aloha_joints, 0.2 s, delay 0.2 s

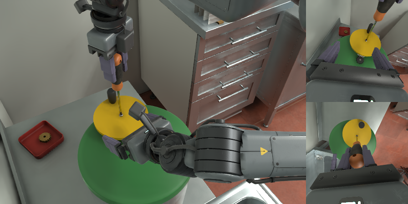R joints 120 5 -106 112 -67 24 88, 357 33 448, 0 0 -100, -94 -34 1, 33. L joints 33 63 -47 117 -51 19 -135, 399 126 353, 2 -86 -52, -100 -3 1, 94. Torso joints 472. Base. Camera 619 501 920, -42 -53 -74, -78 62 0
[0.578, 1.094, -0.812, 2.045, -0.885, 0.325, -2.363, 1.00, 2.099, 0.084, -1.843, 1.952, -1.166, 0.412, 1.537, 0.35, 0.472, 0.000, 0.000, 0.000]

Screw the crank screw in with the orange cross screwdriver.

[0.577, 1.094, -0.813, 2.043, -0.885, 0.325, -2.365, 1.00, 2.079, 0.087, -1.826, 1.947, -1.190, 0.401, 1.727, 0.02, 0.473, 0.000, 0.000, 0.000]
